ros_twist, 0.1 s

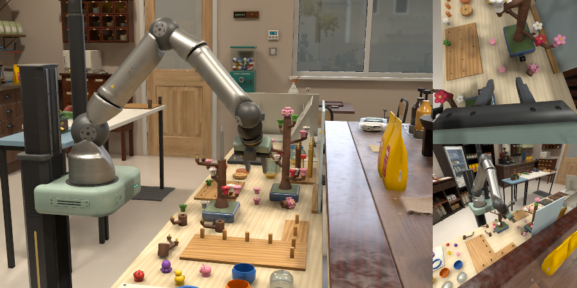R 553 106 144, 6 55 -84, 99 -13 -1, 44. Camera 740 -1422 526, -20 96 -19, 98 20 0

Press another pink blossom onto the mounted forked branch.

twist: {linear: {x: -0.014, y: 0.171, z: -0.119}, angular: {x: -0.35, y: 0.06, z: 0.02}}
gripper: {position: 0.044}
